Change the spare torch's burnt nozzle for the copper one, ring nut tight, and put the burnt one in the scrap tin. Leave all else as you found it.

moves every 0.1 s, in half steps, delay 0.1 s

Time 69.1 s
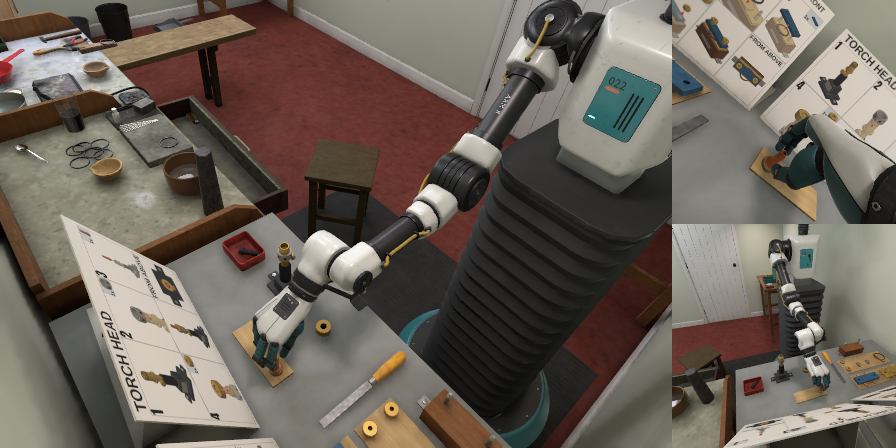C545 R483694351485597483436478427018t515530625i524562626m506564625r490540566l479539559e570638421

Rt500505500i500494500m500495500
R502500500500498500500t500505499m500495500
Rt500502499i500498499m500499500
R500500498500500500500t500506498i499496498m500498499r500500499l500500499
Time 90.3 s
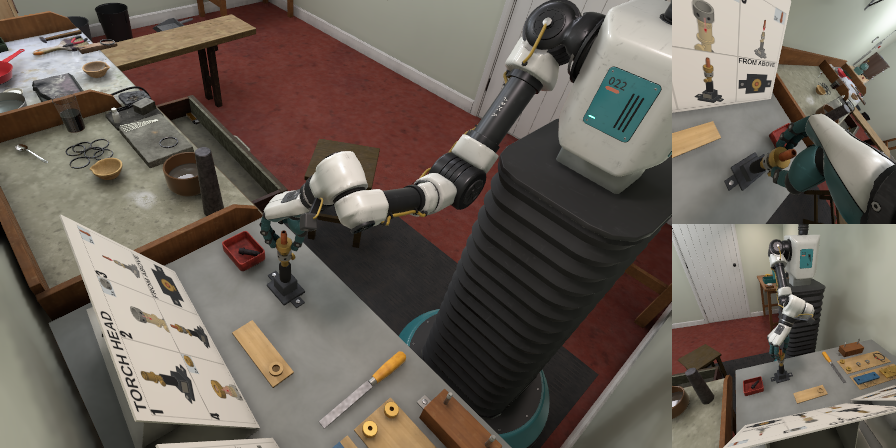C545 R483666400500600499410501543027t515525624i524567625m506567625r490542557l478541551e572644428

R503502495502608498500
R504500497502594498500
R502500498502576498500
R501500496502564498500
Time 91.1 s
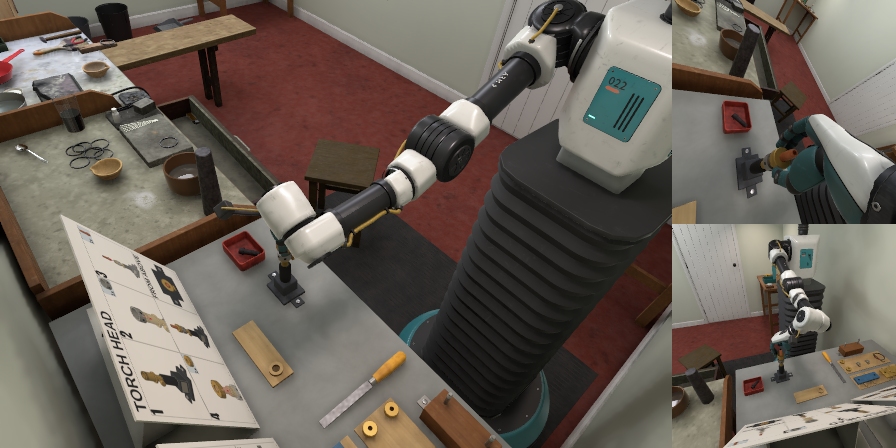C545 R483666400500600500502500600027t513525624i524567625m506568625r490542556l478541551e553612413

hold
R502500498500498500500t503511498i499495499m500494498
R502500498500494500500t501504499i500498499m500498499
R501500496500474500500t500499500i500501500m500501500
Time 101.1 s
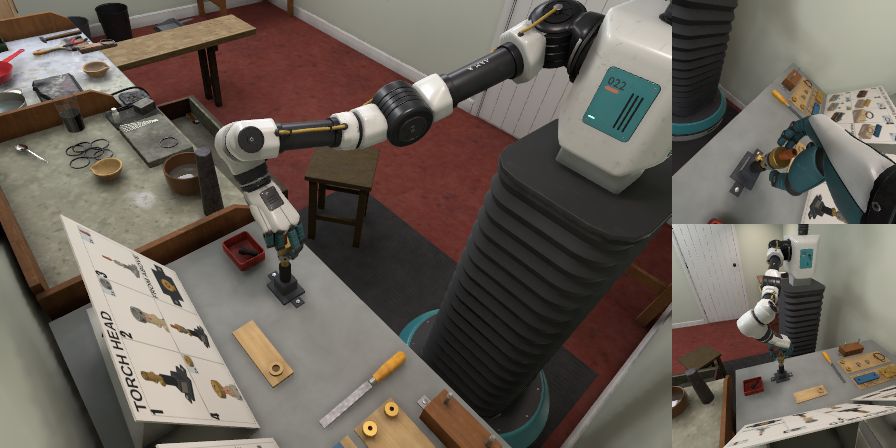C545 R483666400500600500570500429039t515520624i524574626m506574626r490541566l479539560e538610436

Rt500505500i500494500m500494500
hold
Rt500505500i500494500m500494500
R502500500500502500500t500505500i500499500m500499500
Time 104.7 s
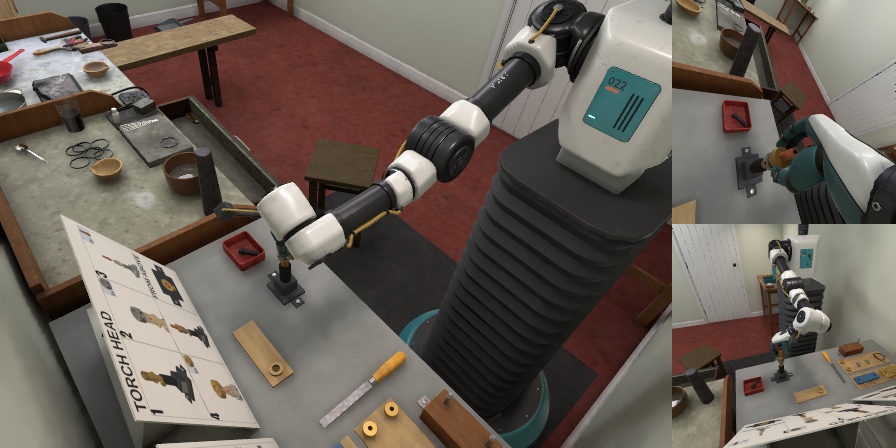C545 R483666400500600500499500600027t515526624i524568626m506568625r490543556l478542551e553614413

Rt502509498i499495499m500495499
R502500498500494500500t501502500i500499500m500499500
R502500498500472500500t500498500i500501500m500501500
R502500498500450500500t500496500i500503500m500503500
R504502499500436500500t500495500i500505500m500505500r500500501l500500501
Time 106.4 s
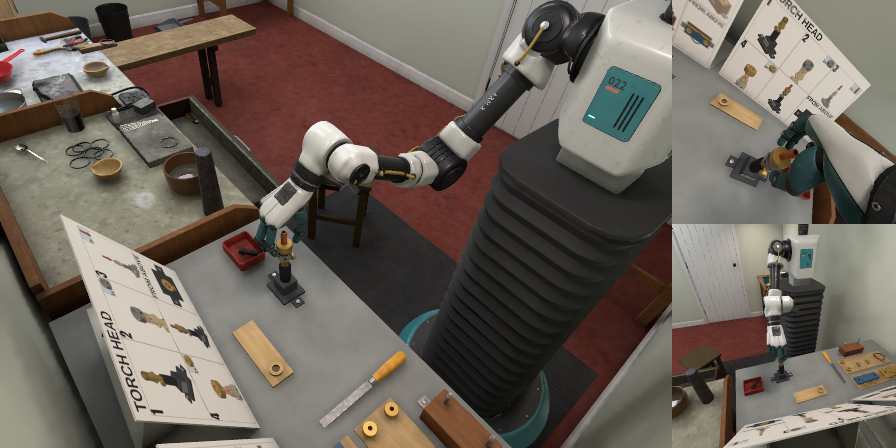C545 R483666400500600501424500435039t515520624i524573626m506573625r490540566l479540559e567649449

R502500500500392498500
R500500500497394496500
R498500500497394496500
R500498500500394498500
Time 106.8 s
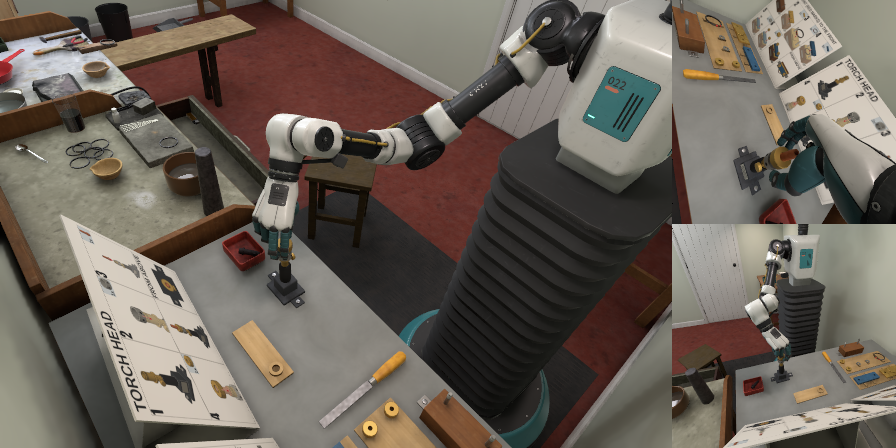C545 R483667400499600501491501400039t515520624i524573626m506573625r490540566l479539560e554640455

R502498500500408498500
R502498498500428498500
R502500500500442500500
R502500500500446500500
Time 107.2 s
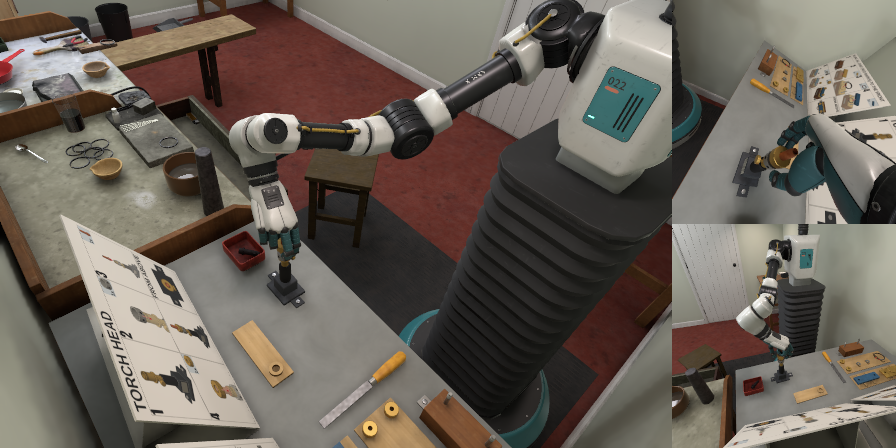C545 R483667400500600500549500413039t515520624i524573626m506573625r490540566l479539560e543625445

R502498500500460500500
R502498500500480500500
R504500499
hold
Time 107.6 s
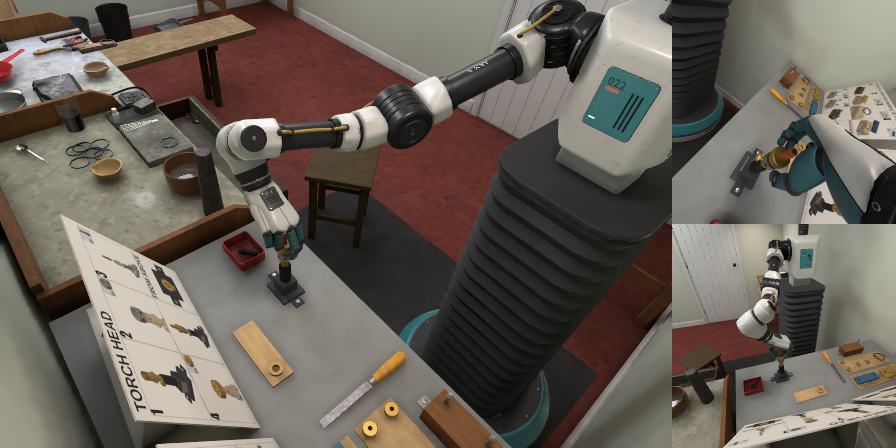C545 R483666400500600500568500427039t515520624i524573626m506573625r490540566l479539560e539613437

hold
hold
R502502500t500505500i500493500m500495500
hold
Rt500505500i500493499m500495500
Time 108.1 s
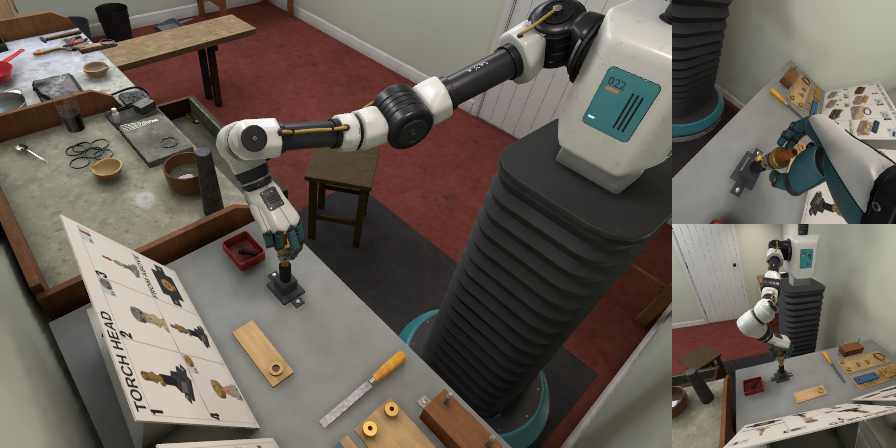C545 R483666400500600500568500426036t515521624i524572626m506572625r490540566l479539560e539613437

Rt500505500i500498499m500495500
R502500502500502500500t500502499i500496499m500499499
R502500502500506500500t501507498i499493499m500498499r500500498l500500499
R502502502500524500500t501510497i499492498m500496498r500500497l500500497
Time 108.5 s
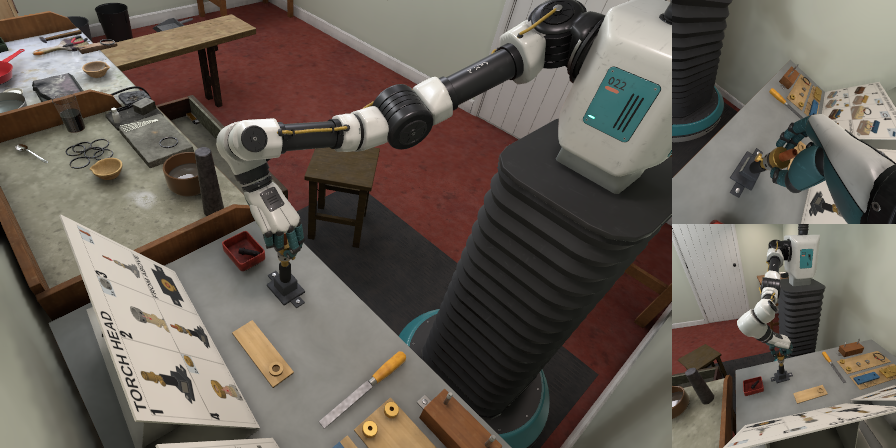C545 R483666400500600500567500426029t515524625i524569626m506568626r490540566l479539560e539613437

R502500500500544502500l501500497
R502500502500554502500t502511498i499492498m500495499r500500497l501501497
R502500502500562500500t502513497i498491498m500494498r500500497
R502500500500578500500t503513497l500500498
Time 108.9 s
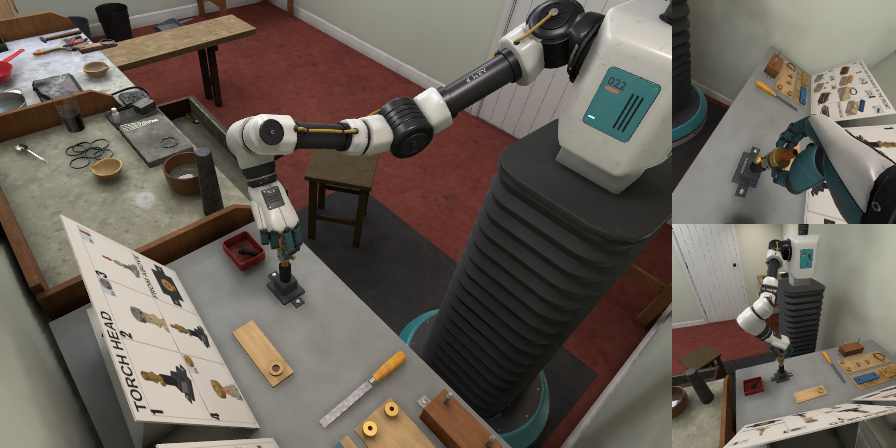C545 R483666400499600501546501411027t514526624i525568626m506568625r490540563l479539556e543625445

R502502500500594500500t503512497r500500497l500500498
R504502499500602500500l500500498
R504502499500604502500t502511498m500495499r500501497l500501498
R504502499500608502500t502512497m500494498l500501498
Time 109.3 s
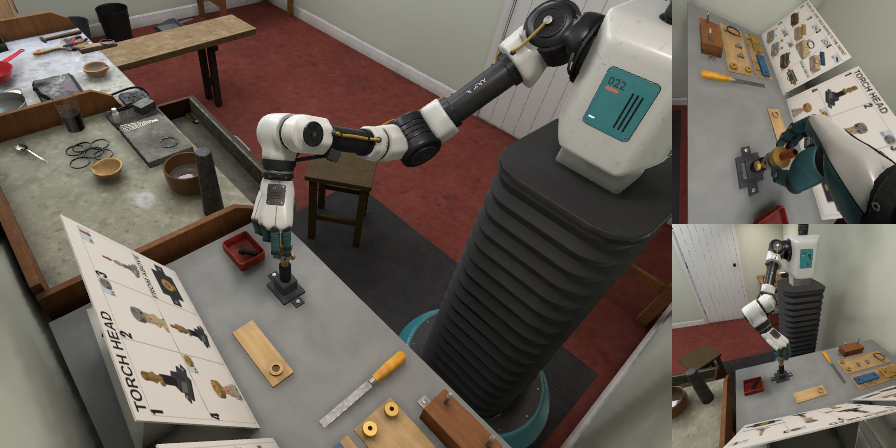C545 R483666400501600501485501401027t515526624i524568626m506568625r490540559l479540554e553639455

R504502499500608502500r500501498
R504502499500608500500r500501499l500501499
R504502497500606500500
R504502497502606500500
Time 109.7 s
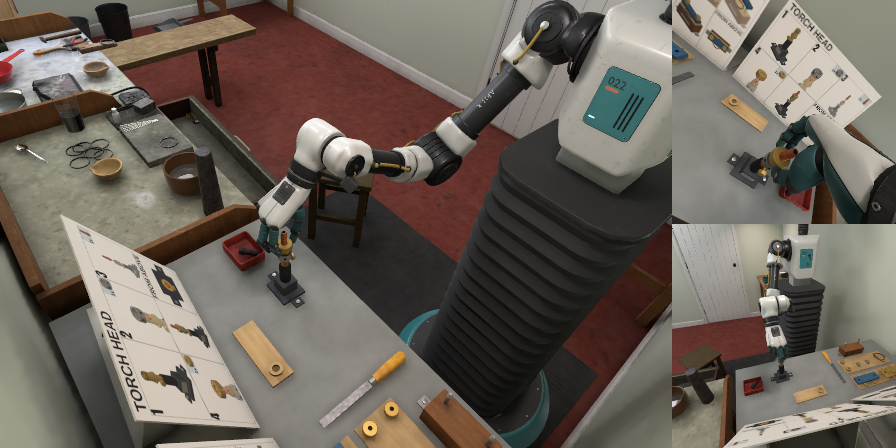C545 R483666400501600500421500439027t515526624i524568626m506568625r490541557l478541552e566648450

R504502497502608500500r500501499
R504502497504608499500
R504502497504608499500
R504502497504606499500
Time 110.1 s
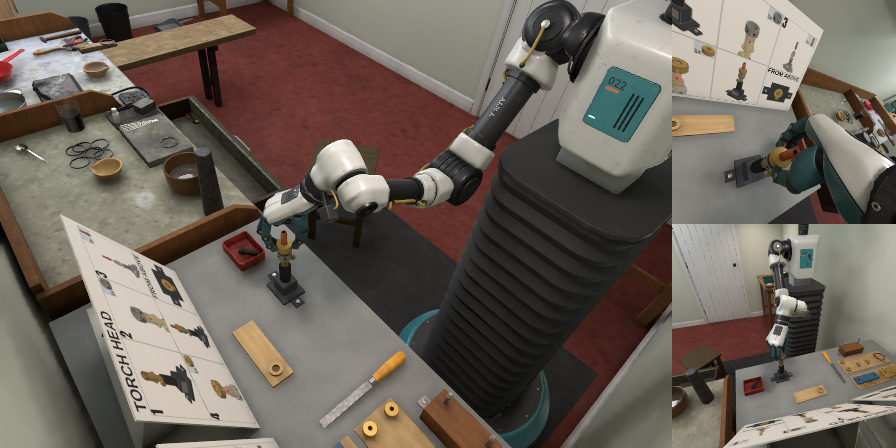C545 R483667400501600499401501511027t515525624i524568626m506568625r490542556l478541551e573647434

R504500497502608500500
R501500496502606500500
R501500496502602500500
R502500498502590500500
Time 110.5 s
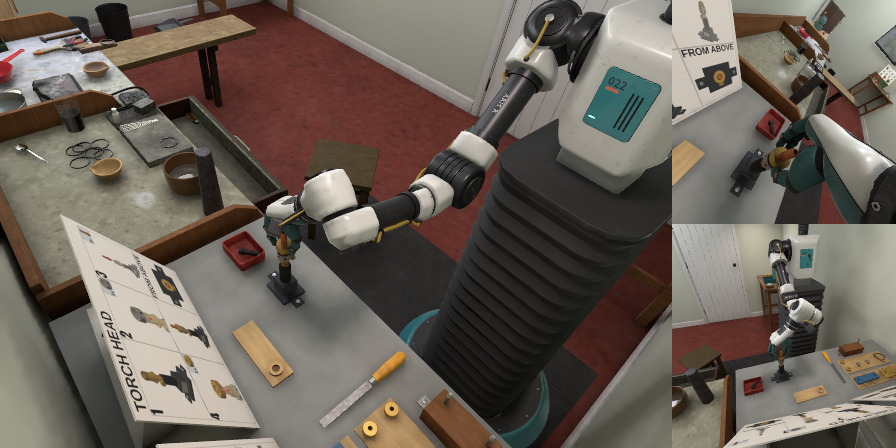C545 R483667400500600499436501577027t514525624i524567626m506568625r490542556l478541551e567636421

R502500498500580500500t504513497r499501500
R502500498500566500500
R502500498500540500500
hold
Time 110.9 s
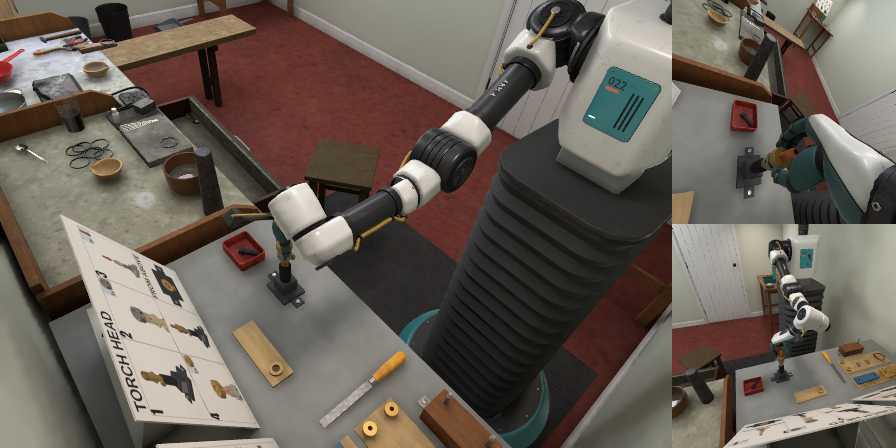C545 R483667400500600500489500599027t514525624i524567626m506568625r490543556l478541551e556619414

R502500498498502498500
hold
hold
Rt503509498i499494498m500496499
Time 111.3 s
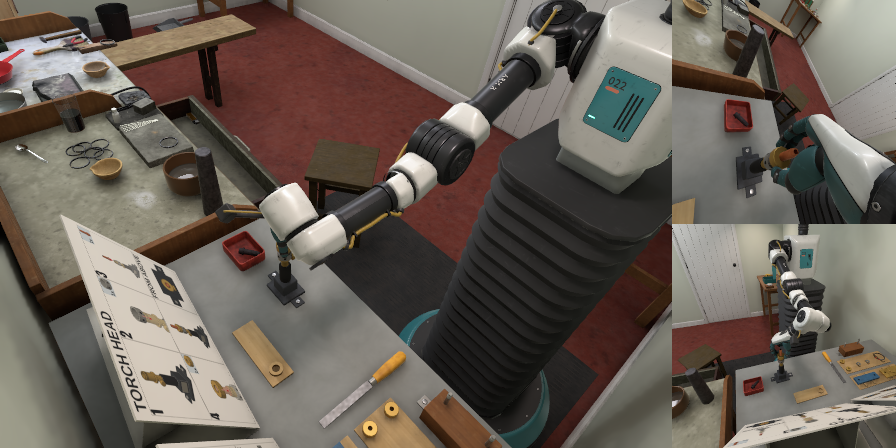C545 R483667400500600500496500600027t514525624i524567626m506568625r489543556l478541551e554615413

R502500498500494500500t501503500i500498500m500499500
R502500498500470500500t500499500i500501500m500501500
R502500498500446500500t500497500i500503500m500503500
R504502499500430500500t500495500i500504500m500504500
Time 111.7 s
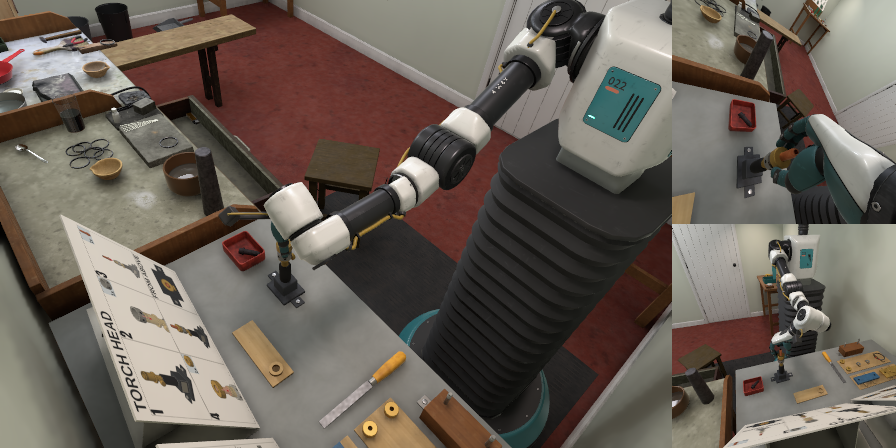C545 R483666400500600500482500598030t515524624i524569626m506570625r489543556l478541551e556619414

R504502499500416500500
R504502501500404500500t500498500i500504500m500501500r500500501l500500501
R504502501500396500500i500502500r500499502
R504502501500394502500m500501500r500498506l501498505
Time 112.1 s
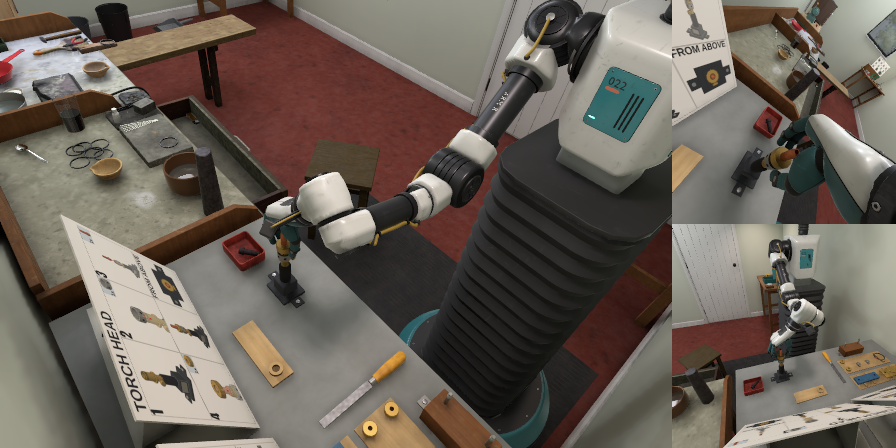C545 R483667399501600500428501569038t514520624i524574626m506573625r490543557l478541552e566636421

R504502501500394502500r500499504l501499503
R502500502500394500500t501500500l501498504
R502500502500394500500r500500502l501498503
R500500500498394500500l501499503
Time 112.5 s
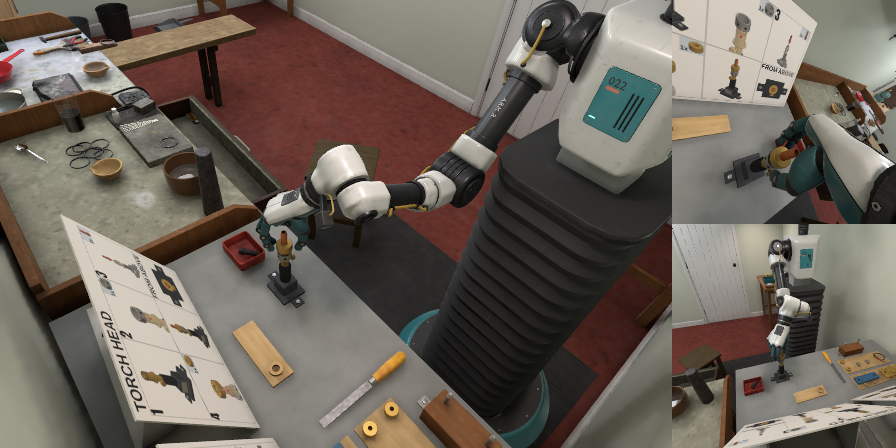C545 R483666400501600501400501501039t515520624i524574626m506574625r490541562l479539556e573647433

R502502500498394498500r500500502
R502500500500394498500r500500502
R502500500500394498500r500500502l500500501
R500500500498396498500
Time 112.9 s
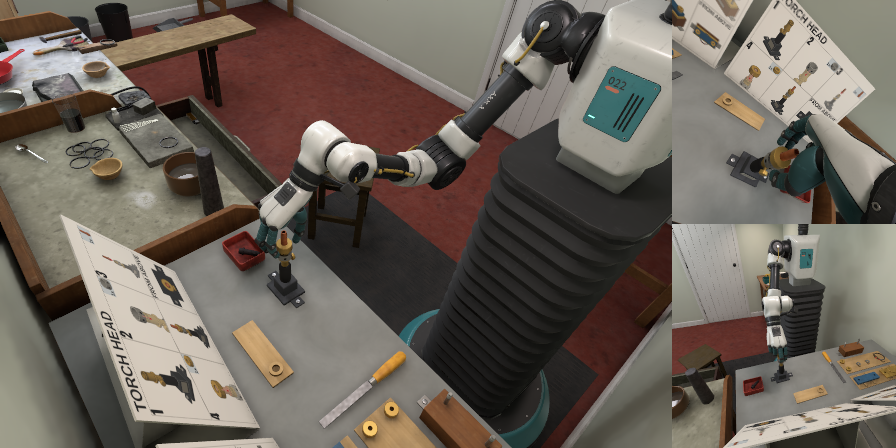C545 R483667400500600501427501431039t515520624i524574626m506574625r490541564l479539559e567648449

R500502502498396498500r500499501
R500502502500396498500
R500500500500394498500
R500498498500396498500
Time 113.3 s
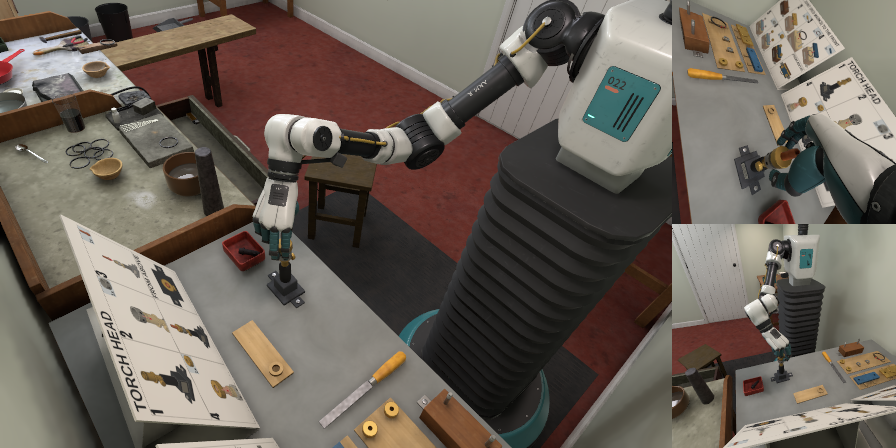C545 R483667400499600501494501400039t515520624i524574626m506574625r490540566l479538559e554640455

R500498498498412498500
R502498498500428498500
R502500502500436498500
R502498500500452500500
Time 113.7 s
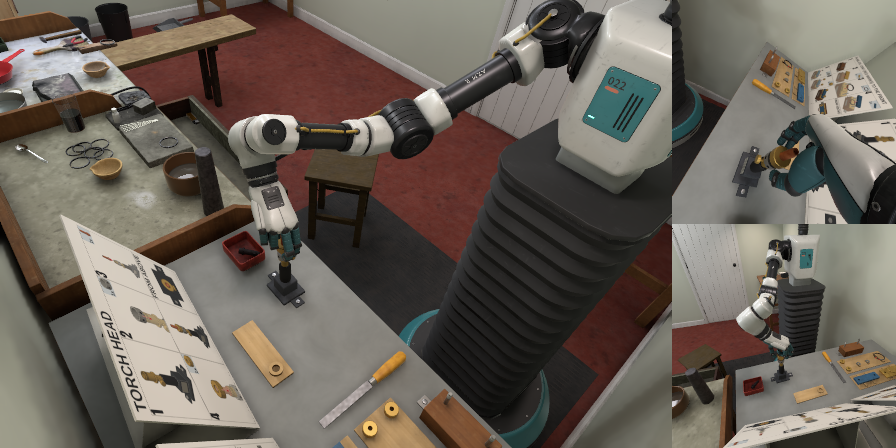C545 R483667400500600500551500414039t515520624i524574626m506574625r490540566l479538559e543624445

hold
R504500499
R504500501500500500500
Ri500497499m500499500
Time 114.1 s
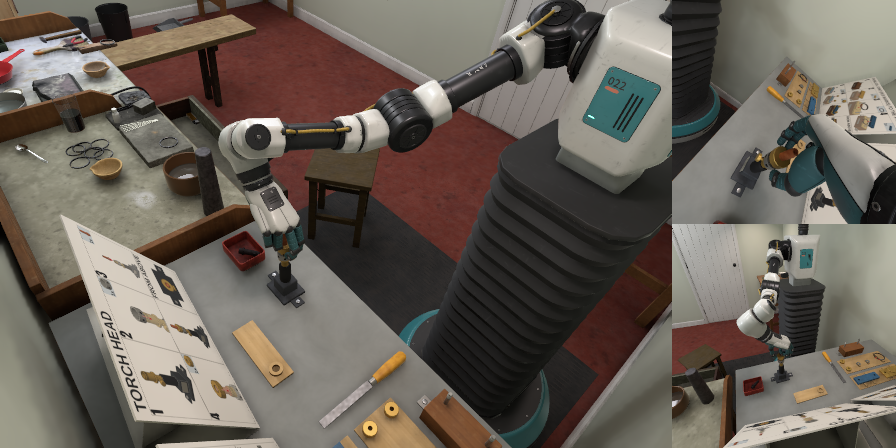C545 R483667400500600500564500423039t515520624i524574626m506574625r490540566l479538559e540616439

Rt500504500i500493499m500495500
hold
R502500500500502500500t500504500i499496500m500495500
Rt500503500i499501500m500495500
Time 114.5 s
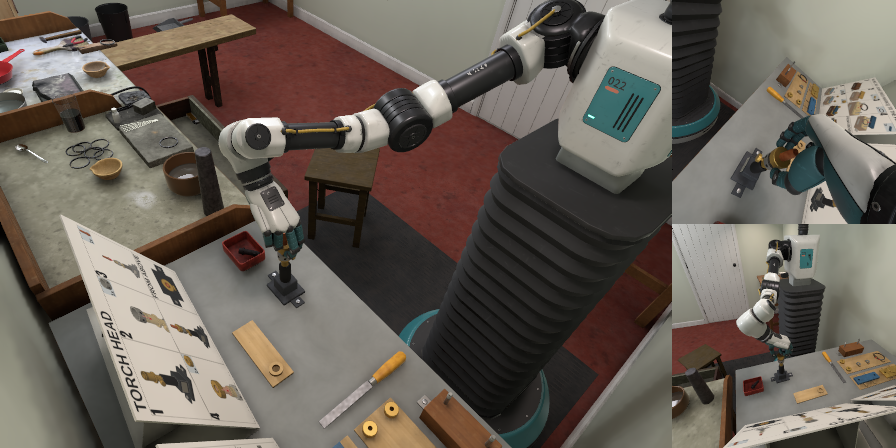C545 R483666400500600500564500423031t515524624i524569625m506570625r490540566l479538559e540616439

Rt499500500i499500500m500499500
R502502500500502500500t500505499i500497499m500497498r500500499l500501499
R502502500500518500500t501509498i500494499m500496498r500500497l501500497
R502502500502542502500t501507498i500495499l501501497
R502500502500558502500t501508498m500496499r500500497
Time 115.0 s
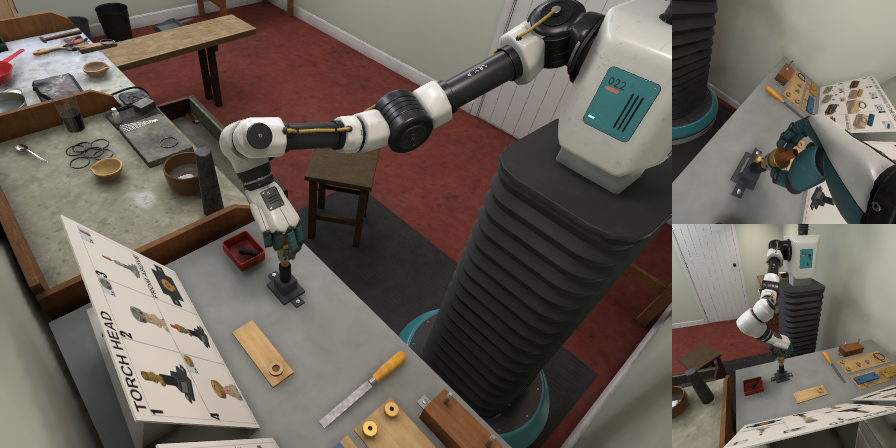C545 R483667400500600500560500420029t515525624i524568625m506569625r490540564l479539558e540618440

R504500501500566500500t501510498i499494499m500495498r500500497l501501498
R502502502500584500500t501511498m500494498l500500498
R502502500500600500500t502511498i499493499r500500497l500500498
R504502499500610500500l500500498
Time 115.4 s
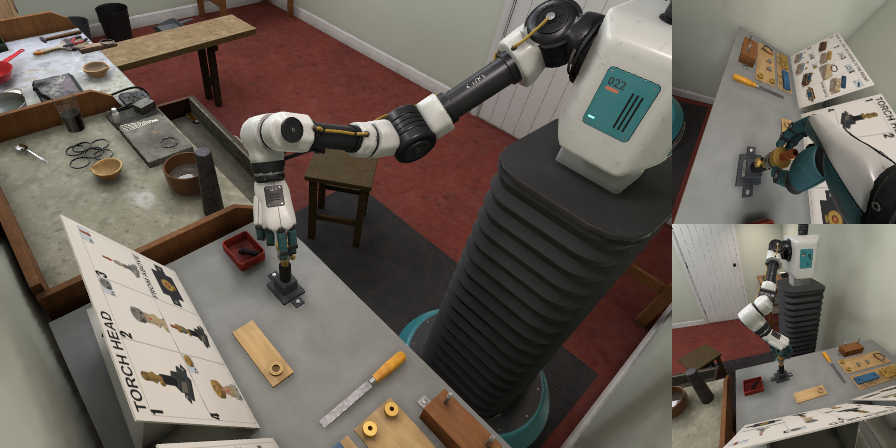C545 R483667400500600501516501401027t514526624i524568625m506568625r490540561l479540555e548633452

R504502499500614500500i498493498r500501497l500501498
R504502499500616502500l500501498
R504502499500616502500
R504502499500616502500t503511497r500501499l500501499
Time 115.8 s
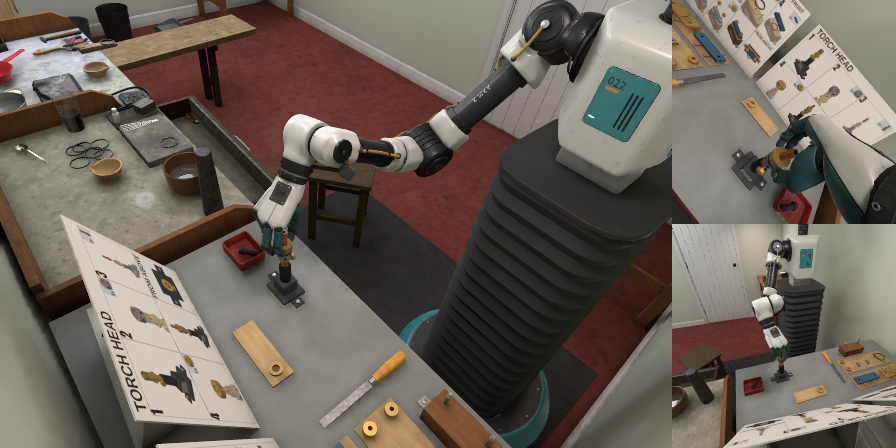C545 R483667400501600500440501420027t514526624i524568625m506569625r490541558l478541552e562646454

R504502499502616502500
R504502497504616499500
R504502497504616499500r500501499
R504502497502616500500
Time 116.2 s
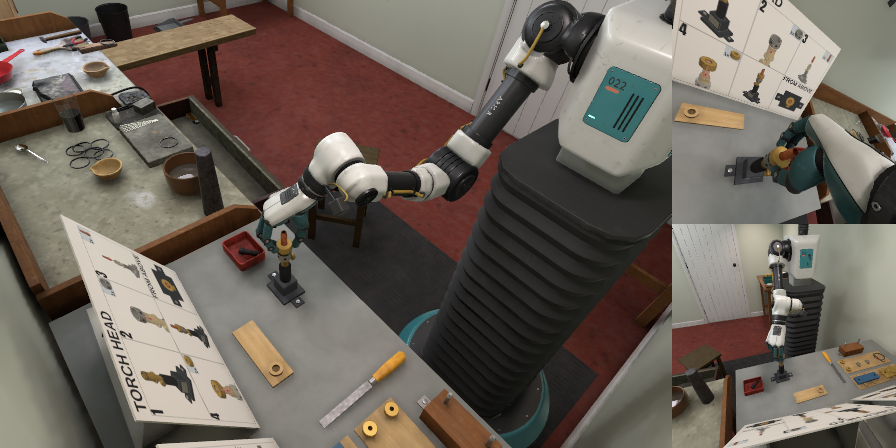C545 R483667400501600499401501490027t516526624i524569625m506569625r490542557l478542551e572649438

R504502497502614500500
R502502498504616499500
R502500498504614499500
R502500498502602500500
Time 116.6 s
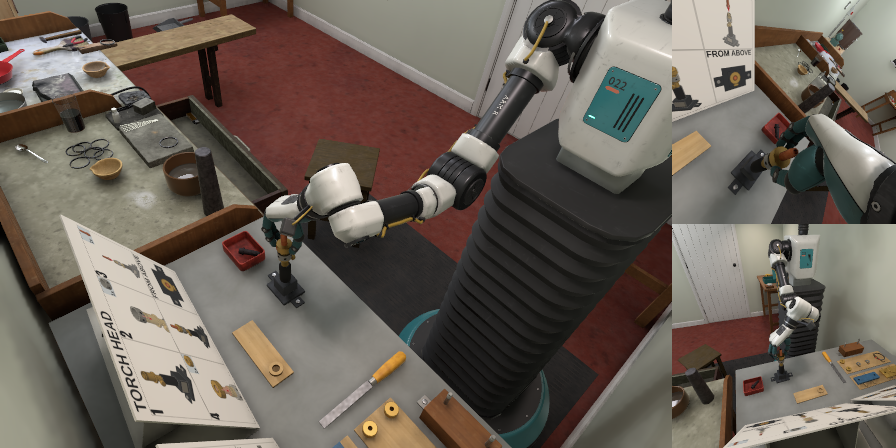C545 R483667400500600499425501567027t516526624i524568625m506568625r490542556l478542551e569639423

R502500498502588500500
R502500498500576500500
R502500500500548500500
R502500500500518500500
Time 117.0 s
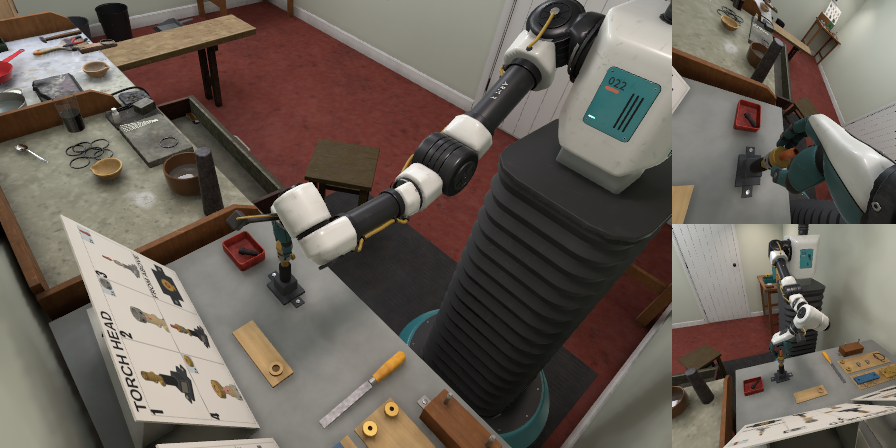C545 R483667400500600500482500598027t515526624i524568625m506568625r490542556l478542551e557622415

Rt501509498i499494499m500495499r499501499
Rt501507499i500495499m500496499
Rt500505499i500496499m500497499
Rt500502500i500499500m500499500r501500500
R502500500500494500500t500499500i499501500m500501500r501499500
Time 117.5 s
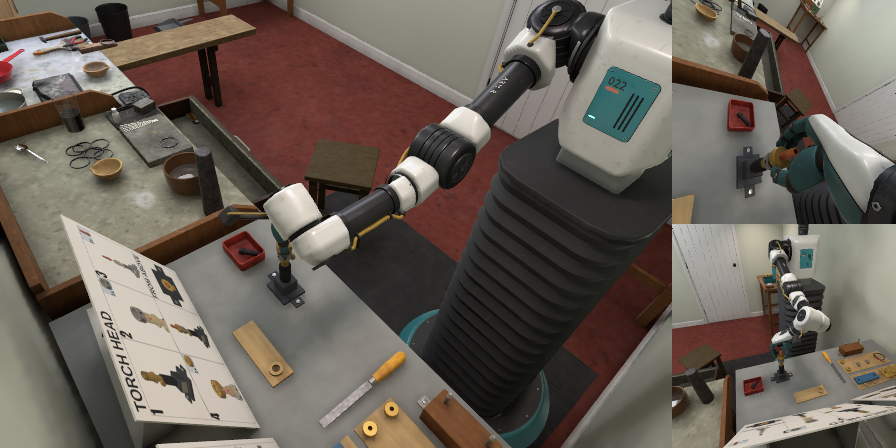C545 R483667400500600500490500600028t515525624i524568625m506568625r489543556l478542551e555618414

R504500499500468500500t500497500i499503500m500503500
R504502499500440500500t500496500i500505500m500505500
R504502499500420500500i500504500
R504500499500406500500t500497500i500503500m500503500r500499502l500499501
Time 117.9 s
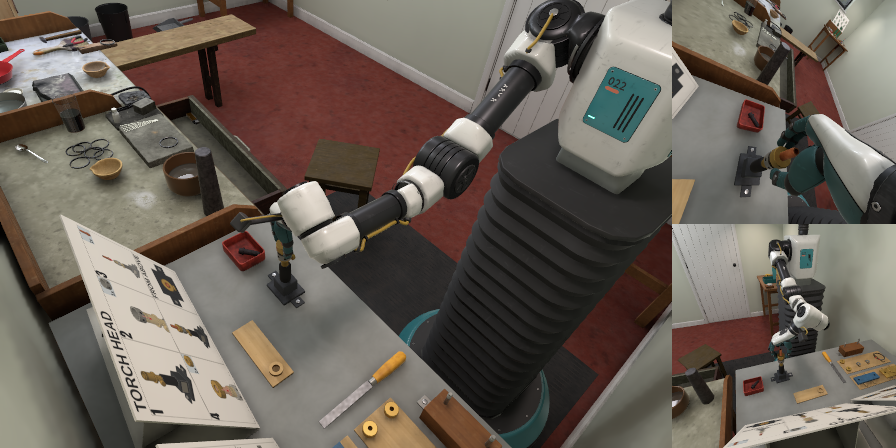C545 R483667400501600500463500593036t515522624i524573625m506573625r490542556l478542551e560626416

R504502501500398500500r500499503l500500503
R504502501500394502500t500498500i500501500m500501500r500499507l500499503
R502500502500394502500i500501500l501498506
R502500502500394500500
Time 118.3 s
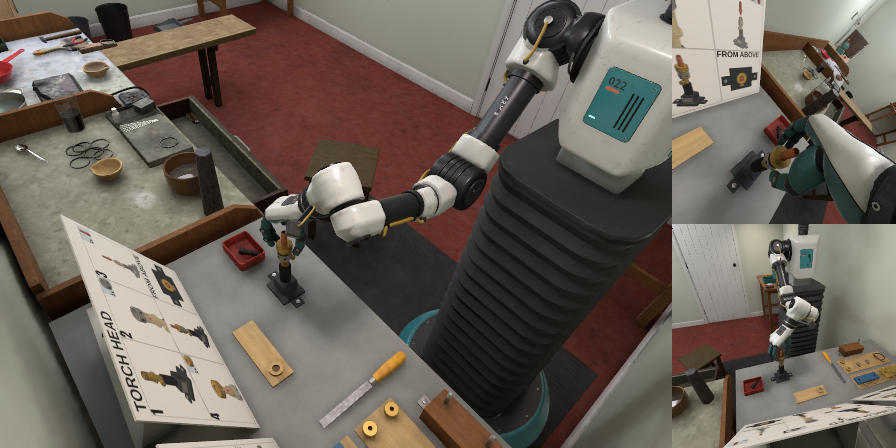C545 R483667400500600500410500544040t515519624i524575625m506575625r491541561l478541554e571642426

R502500502500394500500r499500502l500500503
R502502500498394500500r499500502l500500502
R502502500498394500500r500500502
R500500500500392500500
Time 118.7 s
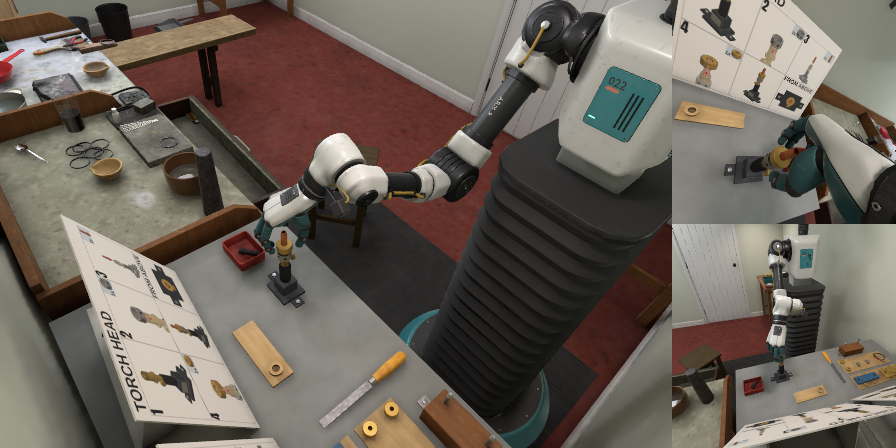C545 R484667400500600500405500470041t515519624i524575625m506575625r490540565l478539559e572649440

R500500500500392498500r500500501
R500500500500394498500
R500502502498394498500
R500500500498394498500
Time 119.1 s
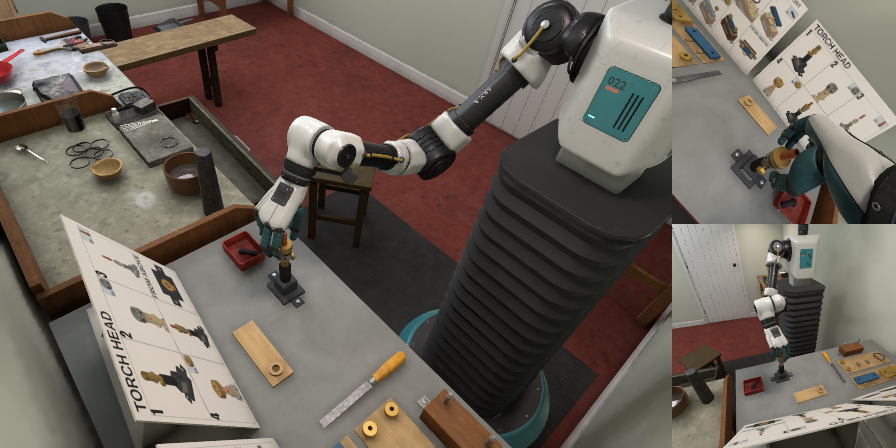C545 R483667400499600501453501412041t515519624i524575625m506575625r490540566l478539560e562646454

R500500500499394496500
R500498500500398498500
R502498500500406498500
R502498498500426498500
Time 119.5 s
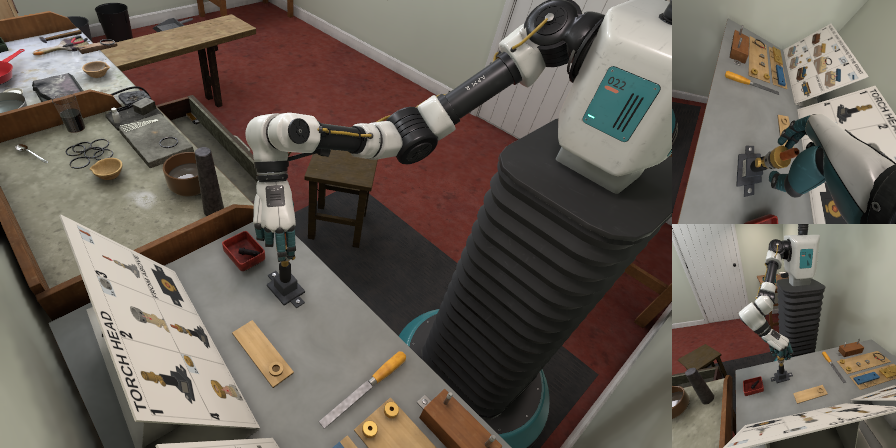C545 R483667400499600501525501403041t515519624i524575625m506575625r490540566l478539560e548633452

R502500498500444498500
R502500500500454500500
R502500500500456500500
R502498500500464500500
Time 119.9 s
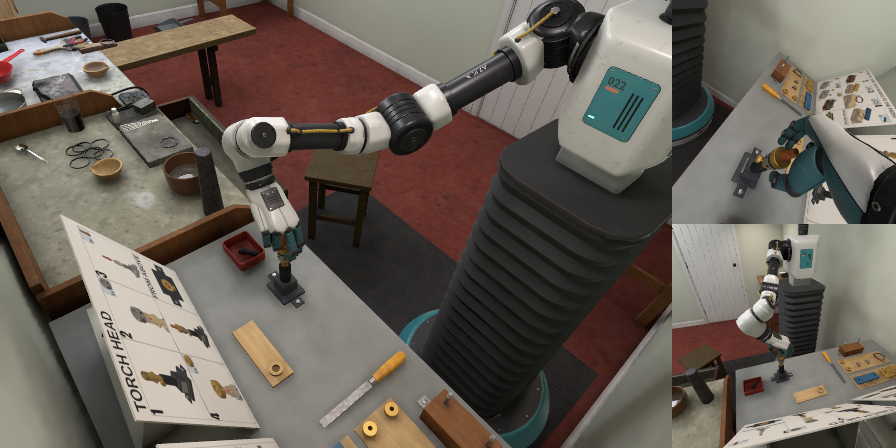C545 R483667400500600500561500421041t515519624i524575625m506575625r490540566l478539560e541619441

R504498499500478500500
hold
hold
hold
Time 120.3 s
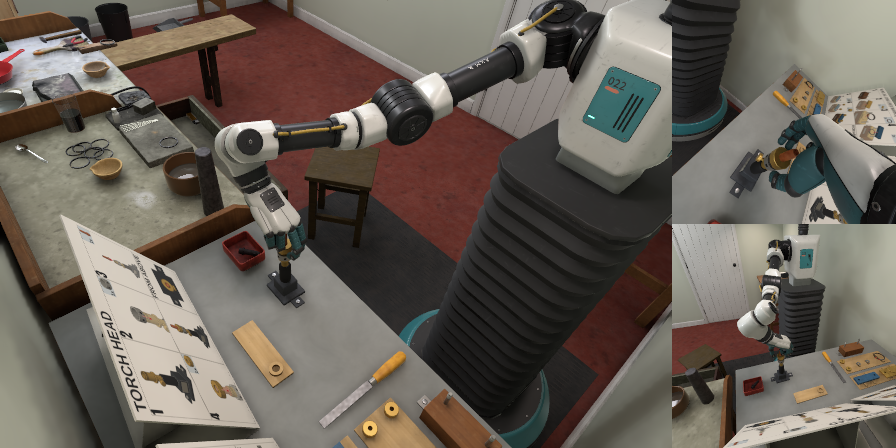C545 R483667400500600500571500430041t515519624i524575625m506575625r490540566l478539560e538609435

hold
R502500498500504502500t500503500i500497500m500496500
R502500498500508502500t500511500i500488500m500488500
Rt500511500m500488500
R502502500500504500500t500509500i500495500m500494500
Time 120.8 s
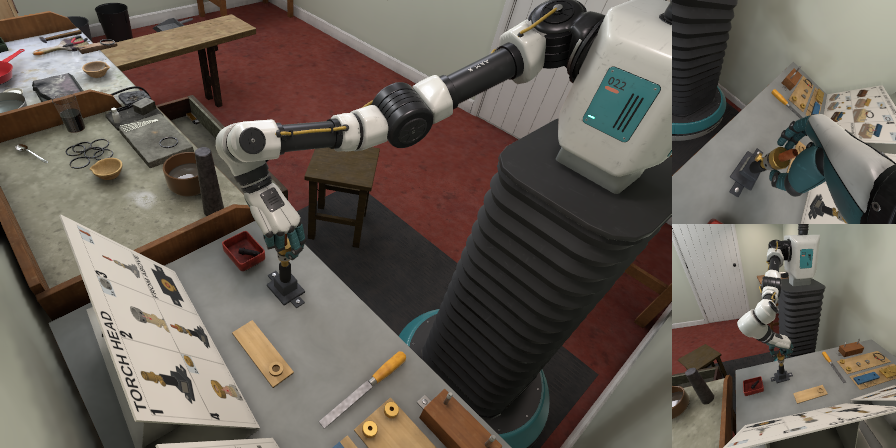C545 R483667400500600500569500428033t515523624i524571625m506570626r490540566l478539560e539612436

Rt501507498i499496498m500495497
R500502502t503525492i498488496m499488494r500500498l501500498
R502502502500502500500t505539482i497480493m499480490r500500497
R502500500500506500500t506542480i497478492m499478490r500500497l501500497
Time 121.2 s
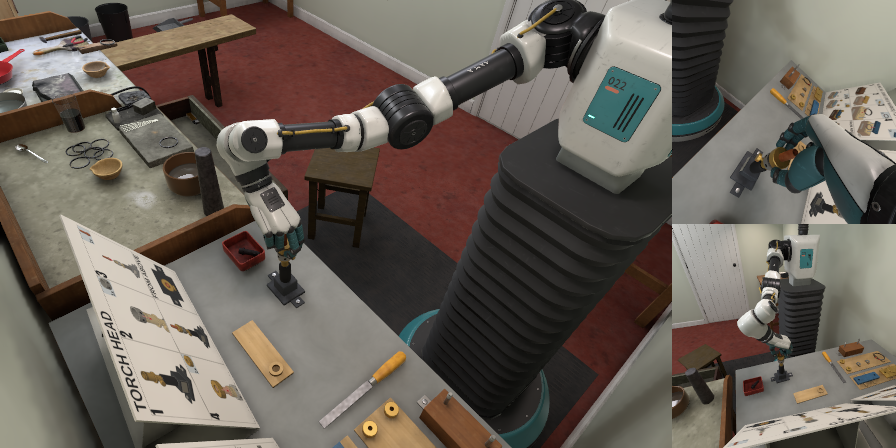C545 R483667400500600500568500427027t515525624i524567625m506567625r490540565l479539559e539613437

R502500500500522500500t506542479i497476491m499477489r500500497
R502500500500540500500t506542480r500500497l501500497
R504500499500552500500r500500497
R504500501500560500500t506540481i495477492m501479490r500500497l500500498
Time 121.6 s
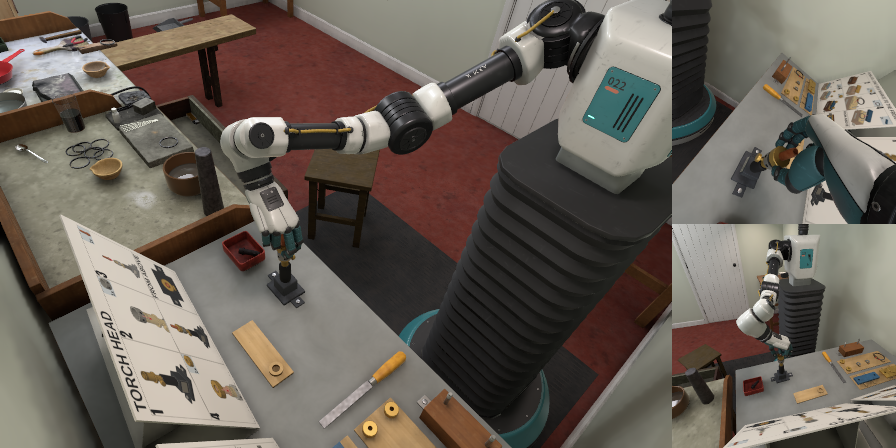C545 R483667400500600500556500417024t514527624i526567625m505566625r490540561l479539556e541620441

R504502501500576502500t506539482i495478492m501480491r500501497l500500498
R504502501500592500500t507537483l500501498
R506502501500600500500t507536484i494480493m498481492r500501498
R506502499500600500500t507535485m499481492l500501499
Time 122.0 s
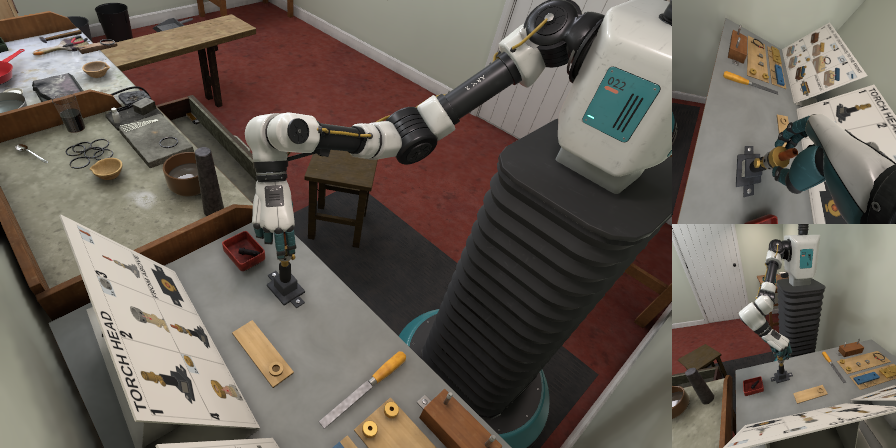C545 R483667400500600501506501400024t513527624i527566625m507566625r490541558l479540553e550635453

R506502499500600502500t507534485i495480493r500501499l500501499
R504502497500600502500
R504502497500600500500r499501499l500501499
R505502497500600500500t506536485r499501499
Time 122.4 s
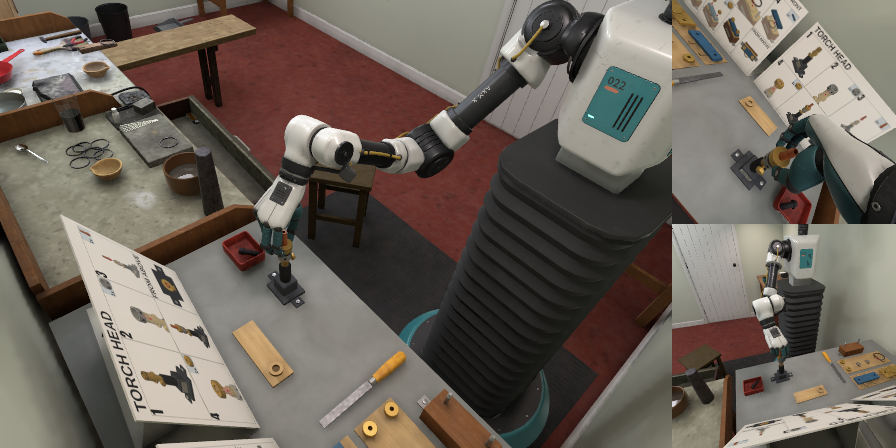C545 R483667400500600500439500421025t514527624i524567625m506566625r490542557l478541552e562646454

R505502497502600500500
R503502495502598500500
R503502495502600502500
R503502495502596502500
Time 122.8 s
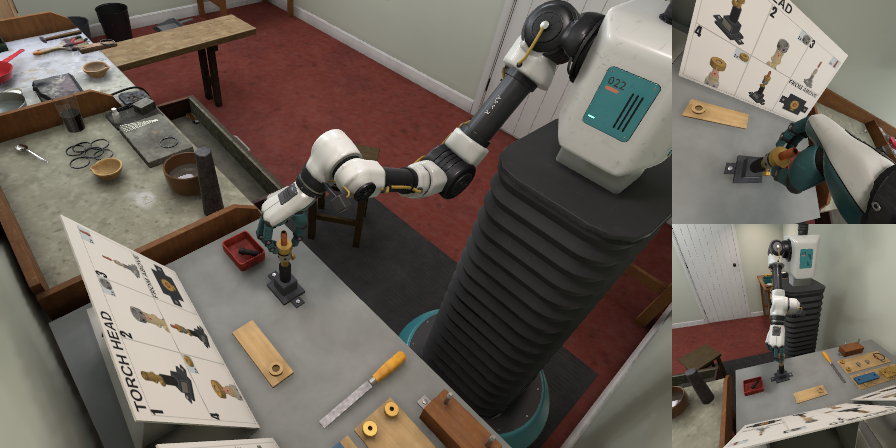C545 R483667400501600499402501480025t515527624i524567625m506566625r490543556l478542551e572649441

R503502495502588500500
R505502493502574500500
R505502493502556500500
R505500495502540500500
